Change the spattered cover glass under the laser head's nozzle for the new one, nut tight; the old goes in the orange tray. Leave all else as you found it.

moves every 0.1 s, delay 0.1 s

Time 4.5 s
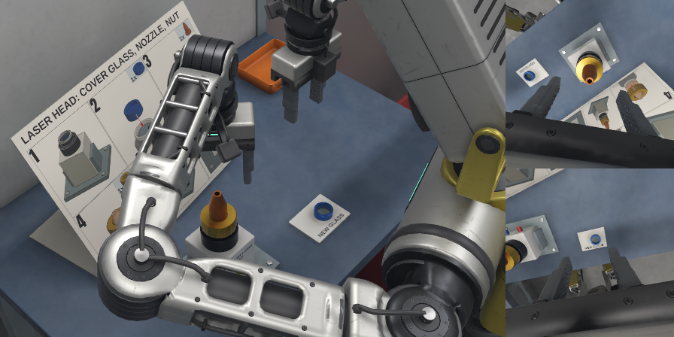C547 R519702471500600500567500574053e571654520 L485703433500600500400500494080e469663365

hold
L500501500
L500509500500502500500
L500519500500505500500
L500531500500506500500
L500538499500505500500
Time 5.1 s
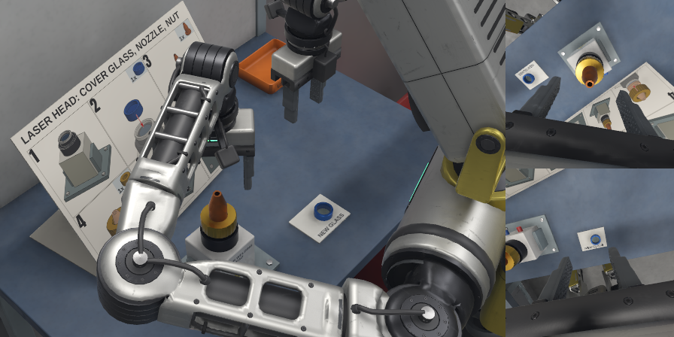C547 R519702471500600500567500574053e571654520 L485707433500600500400500498080e468665364

L500538500500505500500
L500534500500506500500
L500525500500506500500e499511499
L500515500500505500500e499504497
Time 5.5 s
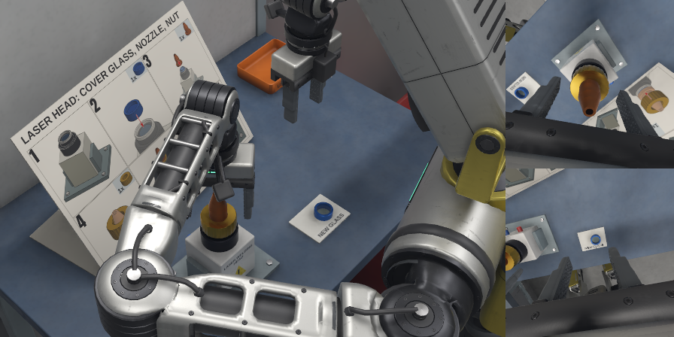C547 R519702471500600500567500574053e571654520 L485725433500600500400500508080e467675364

L500507500500503500500
hold
hold
L500500500500500500463
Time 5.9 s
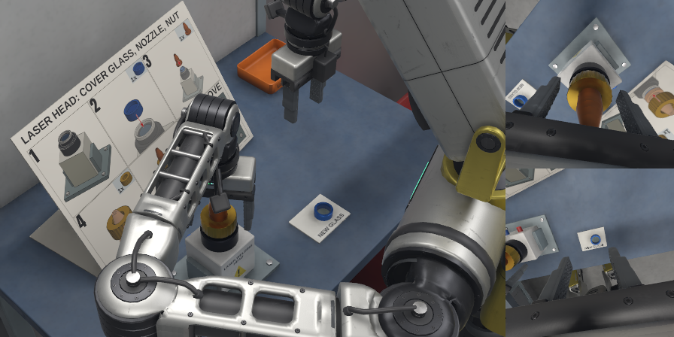C547 R519702471500600500567500574053e571653520 L485727433500600500401500511080e467676364

hold
hold
hold
hold
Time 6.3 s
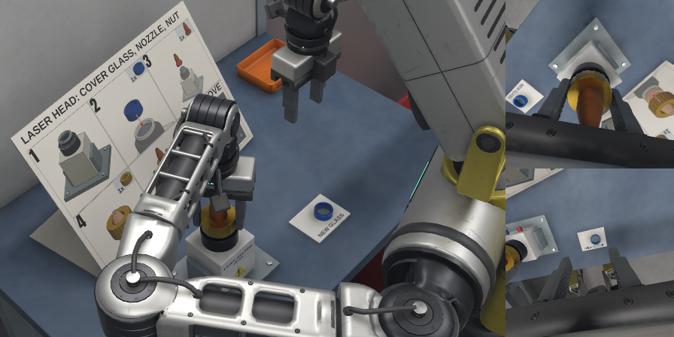C547 R519702471500600500567500574053e571653520 L485727433500600500401500511055e467676364

hold
L500499500500477500500
L500499500500453500500
L500499500500445500500
L500499500500444500500e500497499
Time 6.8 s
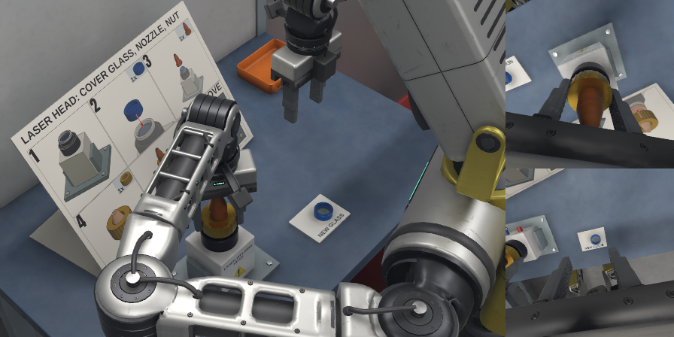C547 R519702471500600500567500574053e571653520 L485727433500600500405500468054e467676364

L500499500500444500500
L500499500500444500500e500494498
L500499500500445500500
L500498500500445500500
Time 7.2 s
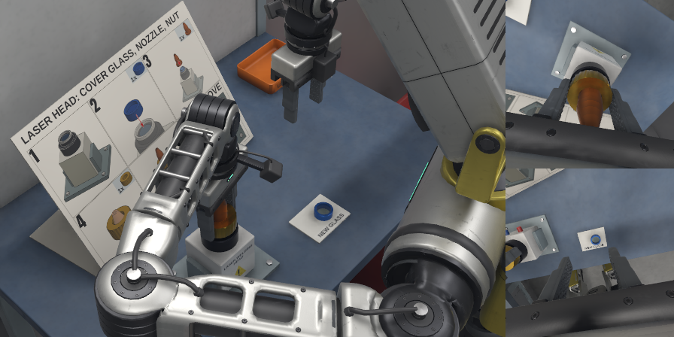C547 R518702471500600500567500574053e571653520 L485727433500600500461500408054e467674363

L500498500500445500500
L500498500500445500500e500495498
L500498500500445500500
L500498500500445500500
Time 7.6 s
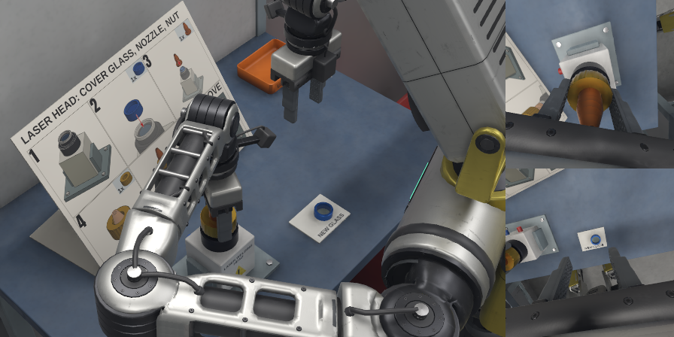C547 R518702471500600500567500574053e571653520 L485727433500600500542500409054e467673363

L500498500500445500500
L500498500500444500500e501493501
L500497500500444500500
L500497500500445500500
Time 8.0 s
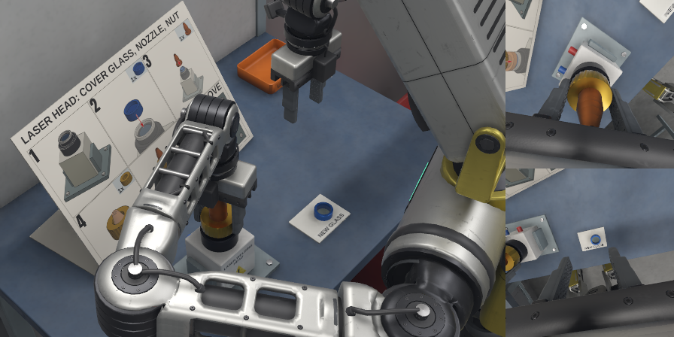C547 R519702471500600500567500574053e571653520 L485727433500600500598500481054e467671363

L500497500500445500500
L500497500500445500500e501494501
L500497500500445500500
L500497500500445500500
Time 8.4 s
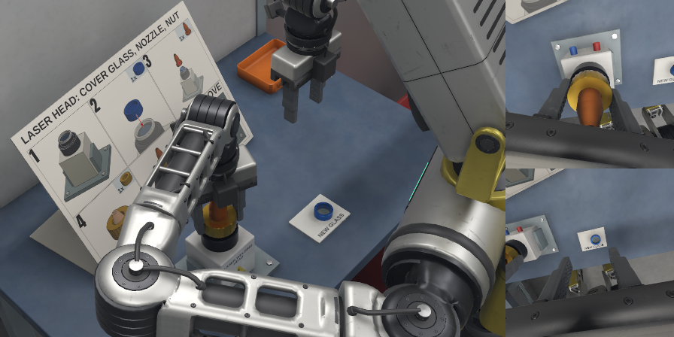C547 R519702471500600500567500574053e571653520 L485727433500600500580500560054e467670363

L499497500500445500500e501493500
L499496500500445500500
L499496500500445500500
L499496500500445500500e502491502
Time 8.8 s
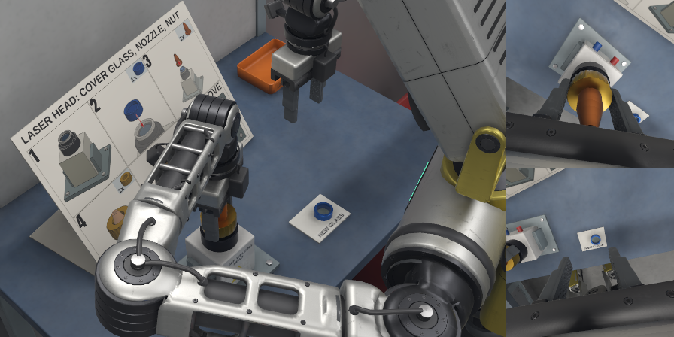C547 R519702471500600500567500574053e571653520 L485727433500600500520500598054e467668363

L499496500500444500500
L499496500500444500500
L499496500500445500500
L499496500500449500500
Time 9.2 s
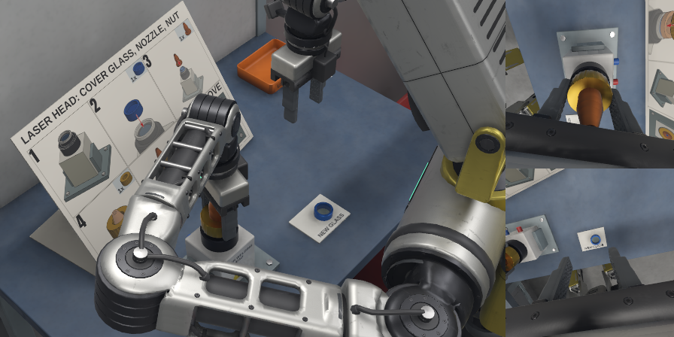C547 R518702471500600500567500574053e571653520 L485727433500600500440500580054e468666363

L499496500500468500500e502492501
L499496500500488500500
hold
hold
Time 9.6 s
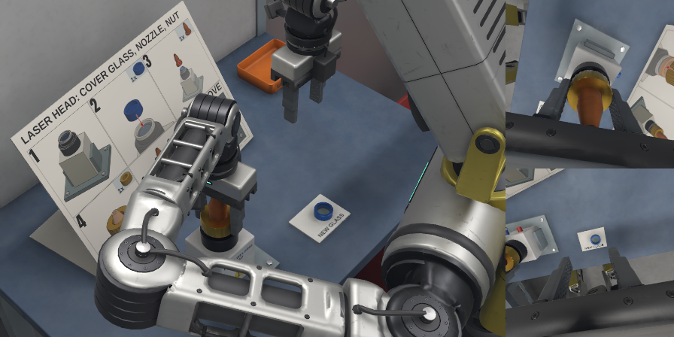C547 R519702471500600500567500574053e571654520 L485727433500600500414500551054e468664363

L500496500500524500516
L500496500500547500500
L500497499499555500500
L500501499499555500500e499505500
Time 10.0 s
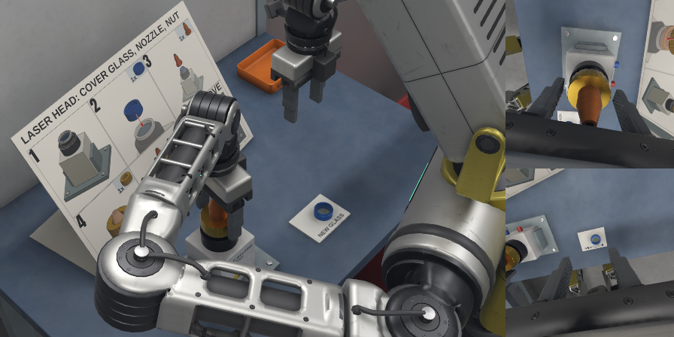C547 R519702471500600500567500574053e571653520 L485726433500600500454500589070e468666363

L500502500500555500500
L500501500500555500500
L500501499499555500500e499504499
L500501500500555500500
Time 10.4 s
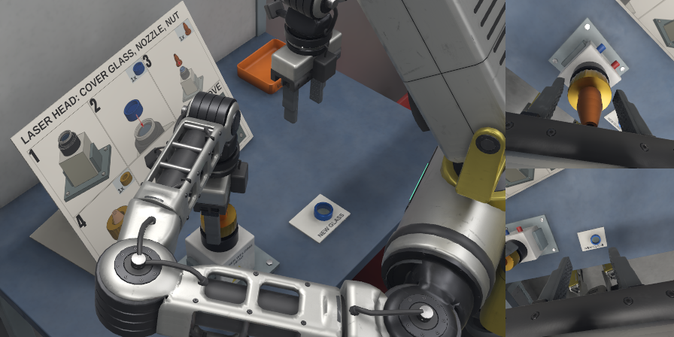C547 R519702471500600500567500574053e571653520 L485726433500600500535500594070e467668363

L500501500500555500500
L500500500500555500500
L500500500499555500500e500502502
L500500500500555500500
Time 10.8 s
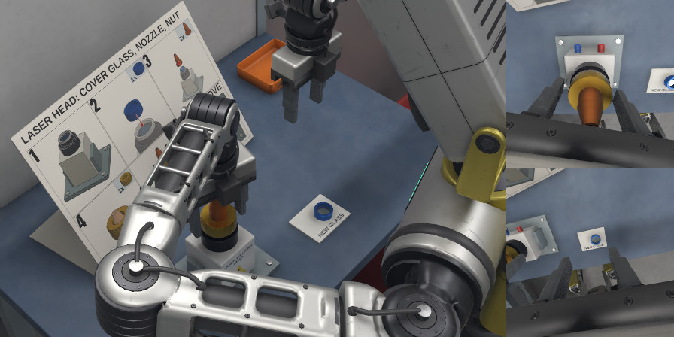C547 R519702471500600500567500574053e571653520 L485726433500600500593500537070e467670363

L500500500500555500500
L500501500500555500500e500502501
L500501500500555500500
L500500500500555500500
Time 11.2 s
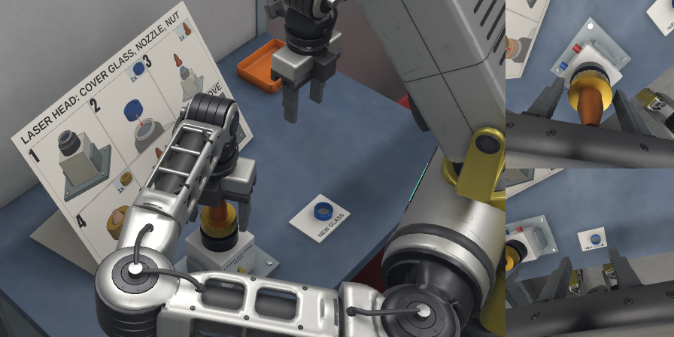C547 R519703471500600500567500574053e571654520 L485727433500600500594500465070e467671363

L500500500500555500500
L500500500500555500500e500502501
L500501500500555500500
L500500500500555500500
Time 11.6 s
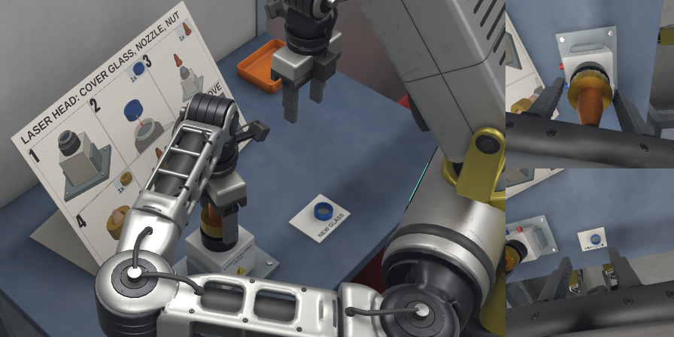C547 R519702471500600500567500574053e571654520 L485727433500600500537500407070e467673363

L500500500500555500500e500502501
L500500500501555500500
L500501500501555500500
L500501500500547500473e500502501
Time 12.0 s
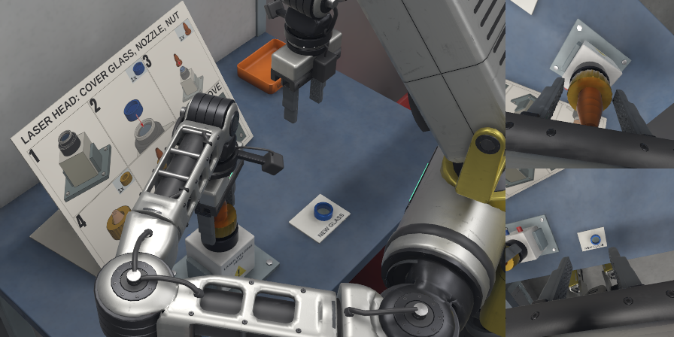C547 R519702471500600500567500574053e571654520 L485727433500600500447500415070e467675363

L500500500500509500500
L500499500500467500500
L500499500500448500500e500496499
L500499500500445500500
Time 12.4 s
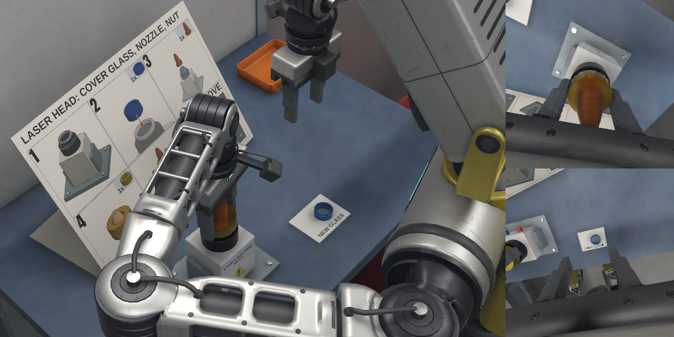C547 R519702471500600500567500574053e571653520 L485727433500600500471500404055e467674363

L500499500500445500500
L500499500500445500500e501494501
L500498500500445500500
L500498500500445500500
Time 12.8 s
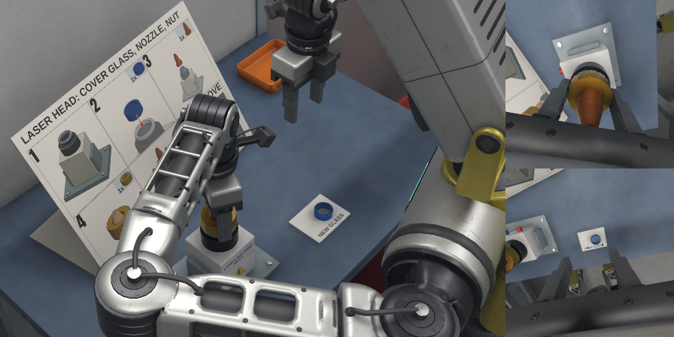C547 R519703471500600500567500574053e571654520 L485727433500600500551500414055e467673363

L500498500500445500500
L500498500500445500500
L500498500500445500500e501493501
L500498500500445500500
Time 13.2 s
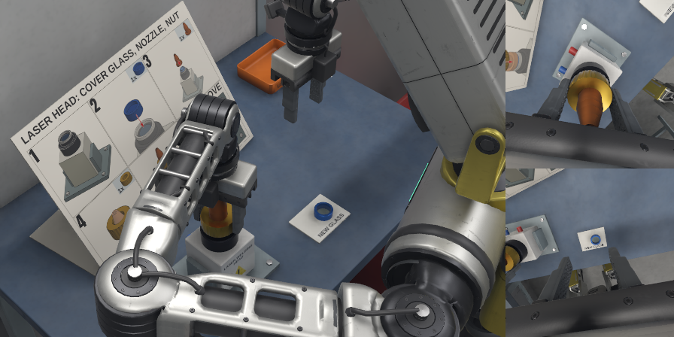C547 R518702471500600500567500574053e571654520 L485727433500600500595500470055e467673363

L500497500500445500500
L500497500500444500500
L500497500500444500500e501493501
L500497500500445500500
